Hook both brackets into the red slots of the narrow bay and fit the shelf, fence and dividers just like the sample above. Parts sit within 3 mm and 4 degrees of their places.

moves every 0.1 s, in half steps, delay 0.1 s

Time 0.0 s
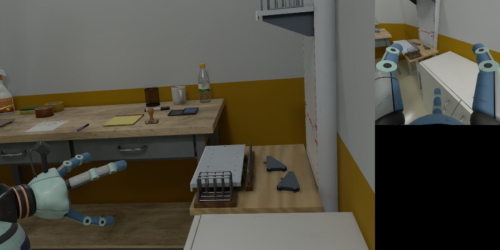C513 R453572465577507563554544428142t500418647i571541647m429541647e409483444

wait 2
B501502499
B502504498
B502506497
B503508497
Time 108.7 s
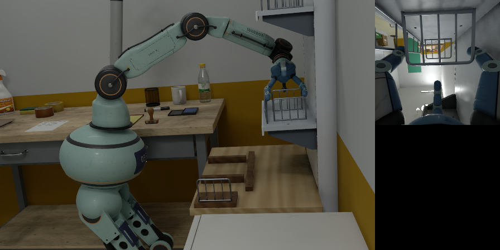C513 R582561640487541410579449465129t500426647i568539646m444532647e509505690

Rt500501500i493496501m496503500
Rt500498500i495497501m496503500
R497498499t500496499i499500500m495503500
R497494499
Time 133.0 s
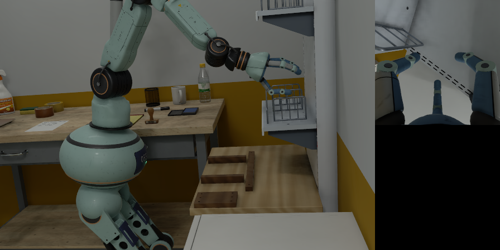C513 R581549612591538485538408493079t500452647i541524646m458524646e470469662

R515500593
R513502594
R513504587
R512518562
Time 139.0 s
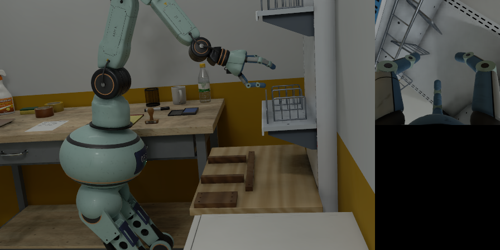C513 R577550656592539494539408498079t500452647i541524646m458524646e460462676

R589502502500520500500
R566518502500516500500
R536530500500510500500
R513522498
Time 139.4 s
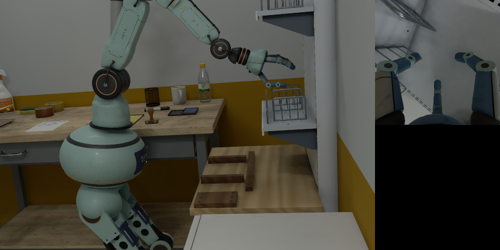C513 R589553656591540485539408494079t500452647i541524646m458524646e471467676

hold
R500500500
hold
hold
hold
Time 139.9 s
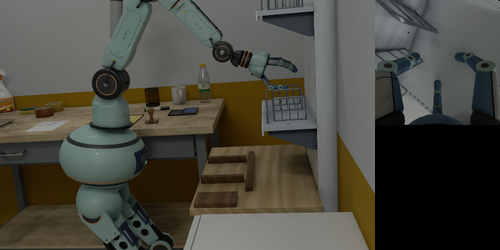C513 R589554656591539485539408494079t500452647i541524646m458524646e472468676

R498500487499500498500
R495498474
R496502472
R496504476
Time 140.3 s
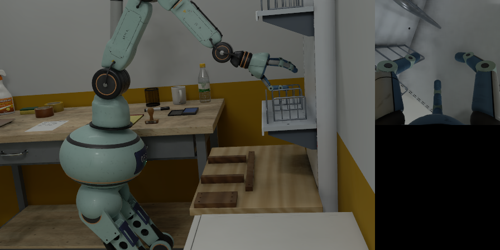C513 R589554651591539485538408494079t500452647i541524646m458524646e472468675

R499504496
R502500518
R506480542
R509464554
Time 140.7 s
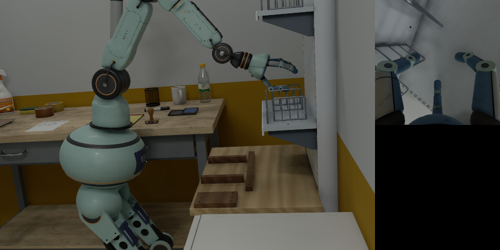C513 R589552656591539485538408494079t500452647i541524646m458524646e472468676

R508486549
R505520537
R505524518
R502510506
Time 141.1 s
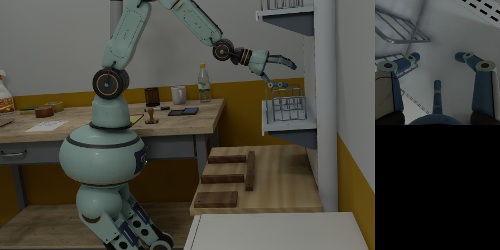C513 R591553663591539485538408494079t500452647i541524646m458524646e472468679

hold
hold
R502500511
R503500522503500501500
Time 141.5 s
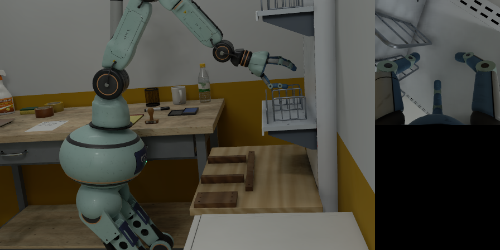C513 R591553664591539485538408494079t500452647i541524646m458524646e473468679

R503502527
R504504524500500500500
R501506504
R498500482
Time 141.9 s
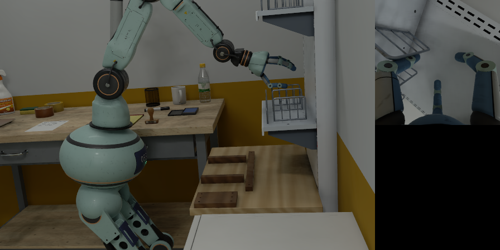C513 R591554668591539485538408493079t500452647i541524646m458524646e473468680

R494480458
R491464446
R490488452
R493520464
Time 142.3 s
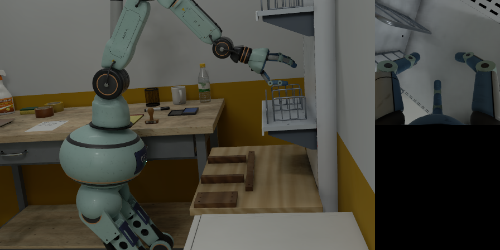C513 R589551657591539485538408493079t500452647i541524646m458524646e470467677

R499524479
R500508493
hold
hold
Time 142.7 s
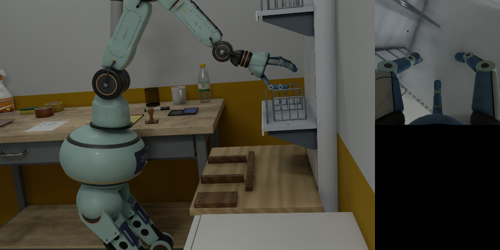C513 R589553655591539485538408493079t500452647i541524646m458524646e472468676

R501502490
R500504478
R497506473
R495506477
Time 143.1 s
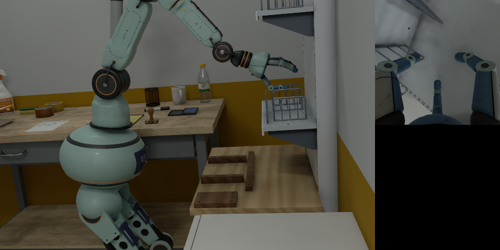C513 R589554651591539485538408493079t500452647i541524646m458524646e472468675

R498506497
R500500514
R490480521500498500500
R470462517500494500500
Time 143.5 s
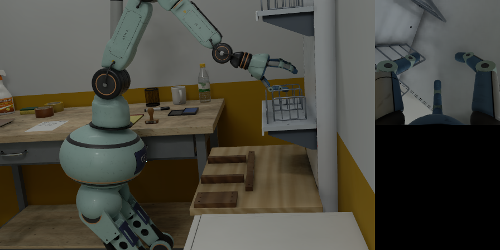C513 R587552654591539486539408494079t500452647i541524646m458524646e471467675

R439470506500486500500
R415490498500480500500
R407500496500478500500
R407502496500478500500
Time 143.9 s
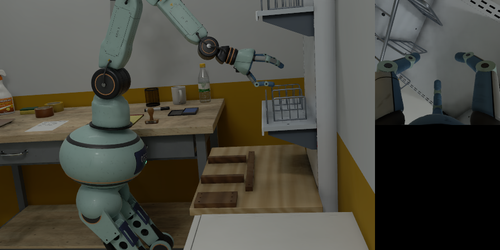C513 R571549654592539497539408499079t500452647i541524646m458524646e458462676

R407502496500478500500
R411502498500480500500
R425510499500484500500
R450516499500488500500
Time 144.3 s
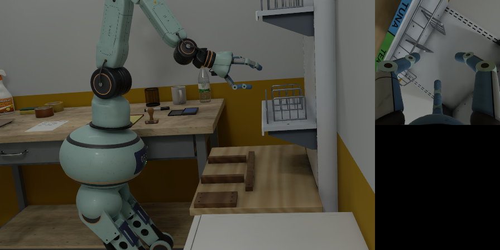C513 R551551654592538511538408505079t500452647i541524646m458524646e449459677

R477512498
R494506499
hold
R500500500
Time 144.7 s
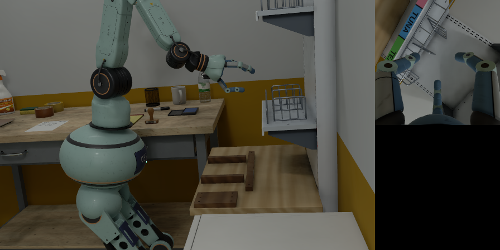C513 R549552654591539513538408505079t500452647i541524646m458524646e449459676

R503498501
R522492507500504500500
R546488515500508500500
R569492515500514500500
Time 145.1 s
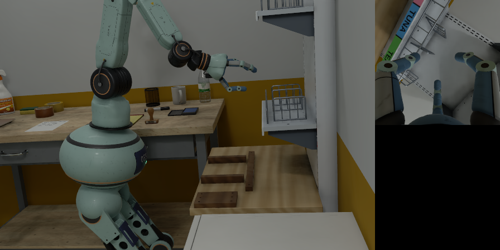C513 R554550656592539510538408504079t500452647i541524646m458524646e449459677

R585496507501520502500
R592498502500520500500
R595498500500522500500
R594500501500522500500
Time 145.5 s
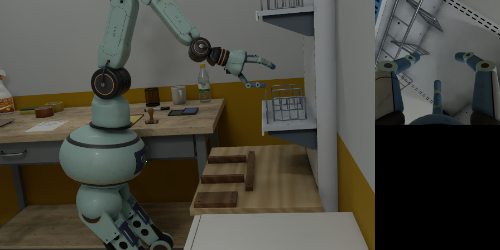C513 R577550656592539494539408497079t500452647i541524646m458524646e459462676

R590502503500520500500
R565516501500516500500
R536528500500510500500
R516522499
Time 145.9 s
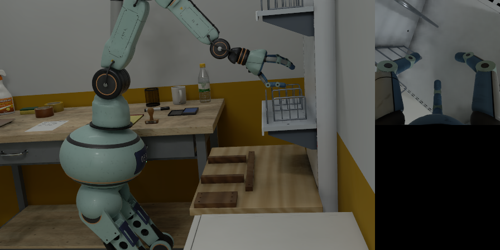C513 R589554656591540486539408493079t500452647i541524646m458524646e471467676

R504506499
hold
hold
R498498487
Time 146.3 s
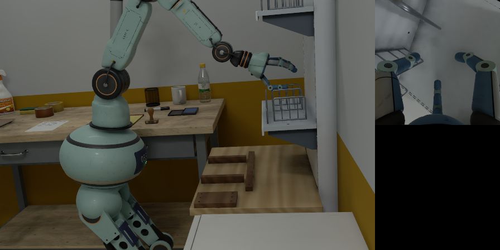C513 R589554656591539486539408494079t500452647i541524646m458524646e472468676

R497498473499502498500
R496502469
R496506476
R499506496
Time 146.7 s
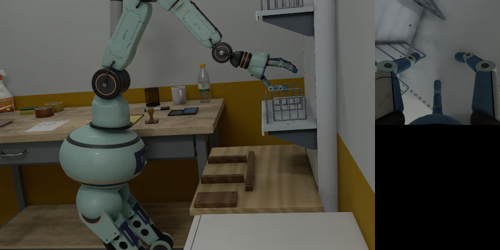C513 R588554650591539485538408494079t500452647i541524646m458524646e472468674

R500500514
R490480521500496500500
R470462517500492500500
R439470506500486500500
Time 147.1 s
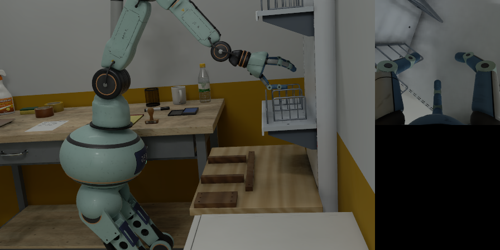C513 R586550654591539487538408495079t500452647i541524646m458524646e468466676

R416488500500482500500
R407500496500478500500
R405502497500478500500
R405504497500478500500
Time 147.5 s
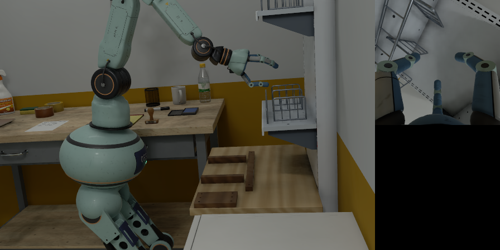C513 R566549654592538501538408501079t500452647i541524646m458524646e455461676

R411504498500478500500
R428510499501482502500
R451516498501488502500
R477512498
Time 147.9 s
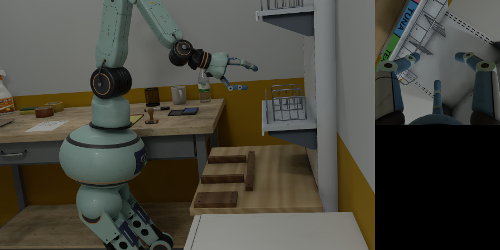C513 R549551654591539513538408505079t500452647i541524646m458524646e448459676

R493504500500498500500
hold
hold
hold
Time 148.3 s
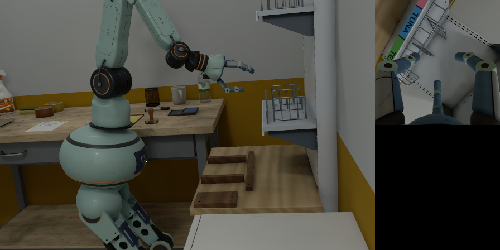C513 R549551654591539514538408506079t500452647i541524646m458524646e448459676

hold
hold
hold
hold
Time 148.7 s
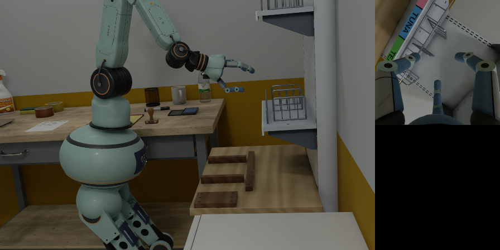C513 R549551654591539514538408506079t500452647i541524646m458524646e448459676

hold
hold
hold
hold
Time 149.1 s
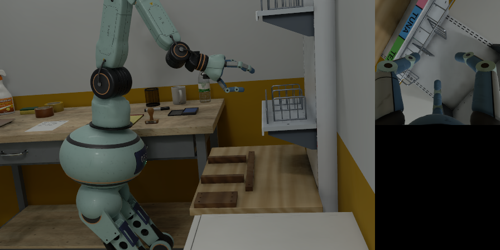C513 R549551654591539514538408506079t500452647i541524646m458524646e448459676

done
